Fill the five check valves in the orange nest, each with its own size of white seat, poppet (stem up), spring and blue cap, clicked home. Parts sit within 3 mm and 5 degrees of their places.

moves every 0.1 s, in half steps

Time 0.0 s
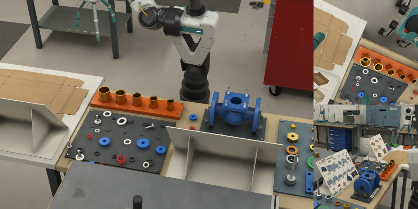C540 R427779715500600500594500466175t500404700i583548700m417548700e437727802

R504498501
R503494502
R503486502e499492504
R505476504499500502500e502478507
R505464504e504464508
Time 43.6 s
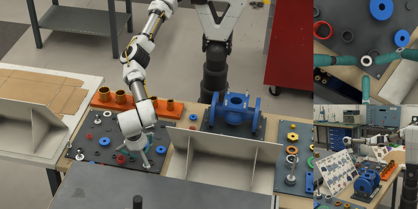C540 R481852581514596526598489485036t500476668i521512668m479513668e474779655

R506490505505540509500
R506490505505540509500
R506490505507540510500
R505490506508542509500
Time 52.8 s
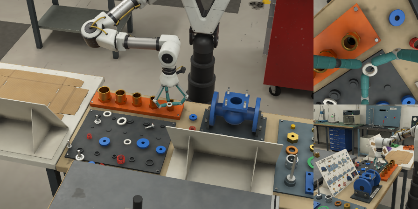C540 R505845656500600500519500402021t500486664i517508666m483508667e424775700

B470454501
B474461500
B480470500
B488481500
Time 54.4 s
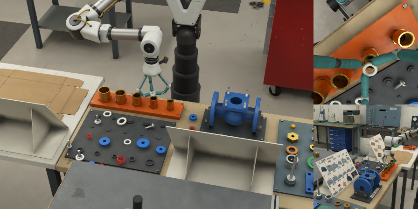C540 R489846672500600499519500402021t500486664i517508666m483508667e409776715

R509530502492500501500
R506516499
hold
hold
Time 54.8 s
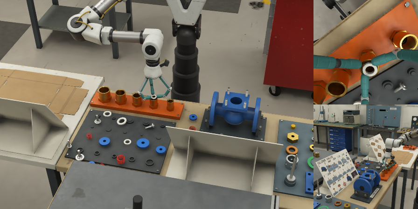C540 R490850672500600496519496402021t500486664i517508666m483508667e409778717

hold
R502500501
R502502501
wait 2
Rt500499500i495499498m505499498
Rt500496502i498501500m502501500
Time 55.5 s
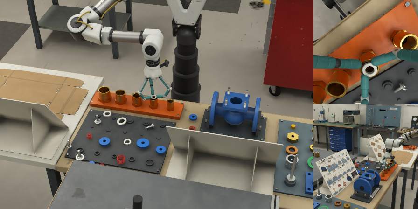C540 R490850672500600496519496402022t500484665i517507666m483508666e409778717

Rt500493503i502503501m498503501
Rt500493503i503504502m497504502
Rt500496501i503504502m497504501
hold
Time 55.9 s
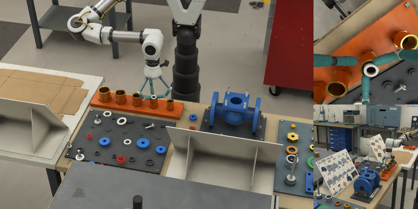C540 R490850672500600496519496402031t500477668i519510666m481511666e409778717

Ri502503502m497503502
hold
Ri502503503
hold
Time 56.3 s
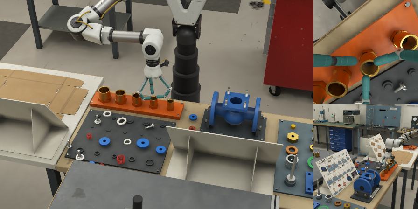C540 R490850672500600496519496402032t500477668i519511667m480512667e409778717

hold
Ri503502503m498501502
hold
hold
Rm498501502
hold
hold
Ri503502503
hold
Ri504503503
Rm498500502
hold
hold
Ri503502503
hold
hold
Ri503501503
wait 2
R502498501t500495500i507504503m494503502
R500492500i508504503
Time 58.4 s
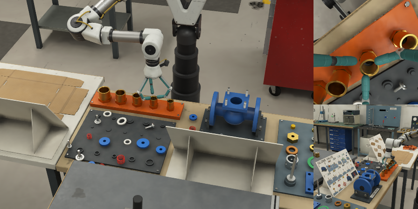C540 R490850672500600496519496402036t500476668i522513668m479512668e409778717

R496482489t500497500i506503501m494503501
R487476475i499499498m499501499
R473484449500494500500i497498498m502499499
R458496423502488501500m502499499
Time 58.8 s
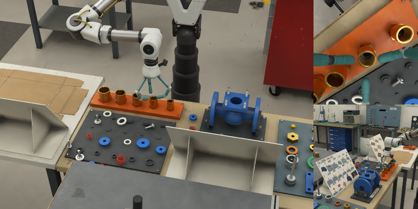C540 R487847668500600496520496402044t500473668i525514668m475514668e409776716

R447508401502480501500i498499499
R441516389503476500500m501500499
R438520384503474500500e509478472
R437520381502472501500e517478465
